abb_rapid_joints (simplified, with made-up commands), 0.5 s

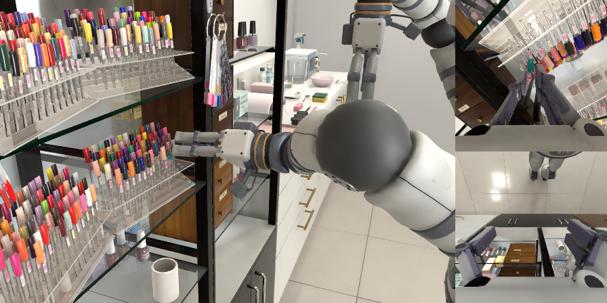R joints 163 26 74 85 -34 -109 61, 269 -114 1190, 0 0 -100, 0 100 0, 120. L joints 138 21 57 111 -154 -67 81, 563 54 1107, 99 -9 -10, 13 82 55, 16. Torso joints 436. Camera 210 710 1368, 36 -87 -34, -93 -38 0
T_ROB_R: MoveAbsJ [163.2,25.8,74.2,85.4,-34.0,-108.7,61.0], v10, fine, tool0;
T_ROB_R: g_MoveTo 120.0;
T_ROB_L: MoveAbsJ [138.3,21.3,57.0,111.2,-153.7,-66.6,81.4], v10, fine, tool0;
T_ROB_L: g_MoveTo 15.8;
Set_torso [435.9];

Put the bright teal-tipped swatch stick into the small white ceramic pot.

T_ROB_L: MoveAbsJ [137.6,20.7,56.7,108.9,-154.1,-65.1,80.9], v20, fine, tool0;
